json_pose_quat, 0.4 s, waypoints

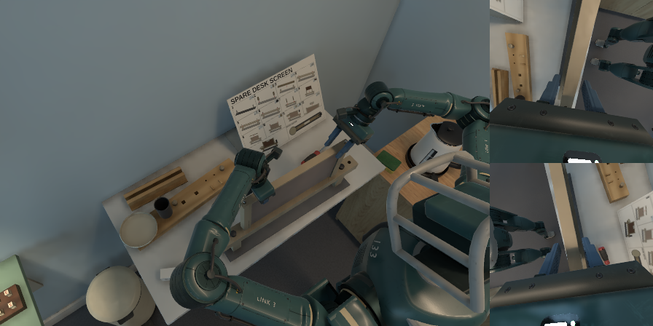R 425 -139 328, 2 50 -87, 100 -2 1, 42. L 431 140 326, 0 -17 -99, -100 2 -1, 42. Base. Camera 98 418 1220, 42 -29 -86, -56 -83 0
{"right": {"position": [0.425, -0.139, 0.328], "rotation": [0.178, -0.690, -0.676, -0.188], "gripper": 0.042}, "left": {"position": [0.431, 0.140, 0.326], "rotation": [0.059, 0.696, -0.713, 0.063], "gripper": 0.042}, "base": [0.000, 0.000, 0.000]}

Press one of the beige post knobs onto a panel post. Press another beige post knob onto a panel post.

{"right": {"position": [0.424, -0.158, 0.364]}, "left": {"position": [0.430, 0.147, 0.367]}}
